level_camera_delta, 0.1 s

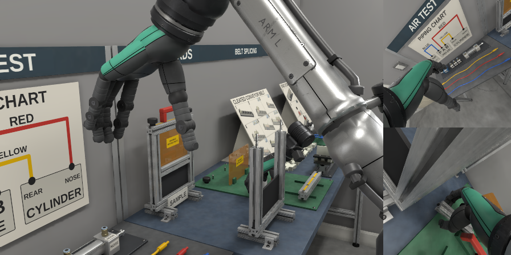R 213 450 1066, 2 99 13, -99 0 15, 44, tips 15 16 124, 24 75 126, 7 74 126, -10 40 63, -22 40 57. L -54 106 439, 0 100 0, 85 0 -52, 96, tips 15 12 123, 21 -106 124, 4 -106 125, -13 -107 122, -28 -104 102. Base. Camera 465, 0 21 98, 100 2 0

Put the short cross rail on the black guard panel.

R501501502499500500502t500498500i500500500m500500500r500500502l501500502 L500500500 B500500500
